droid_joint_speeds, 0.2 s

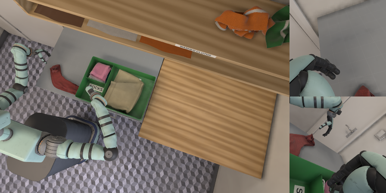R joints 25 87 -9 122 123 -50 -12, 456 -245 973, 17 26 -95, 52 79 31, 0, tips 10 36 102, 18 41 105, 3 41 105. L joints 53 14 10 92 79 -148 99, 584 197 890, -24 -43 -87, -87 -30 39, 66, tips 13 0 105, 18 -78 105, 3 -79 106. Torso joints 190. Base. Camera 322 -680 2073, 19 7 -98, 34 -94 0

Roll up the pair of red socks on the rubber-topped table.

[0.00, 0.00, 0.00, 0.00, 0.00, 0.00, 0.00, 1.00, 0.000, 0.000, 0.000, 0.000, 0.000, 0.000, 0.000, 0.000, 0.000, -0.05, -0.05, 0.11, 0.03, -0.04, 0.01, 0.45, 0.17, 0.000, 0.000, 0.000, 0.000, 0.000, 0.000, 0.000, 0.000, 0.000, 0.000, 0.000, 0.000, 0.00]
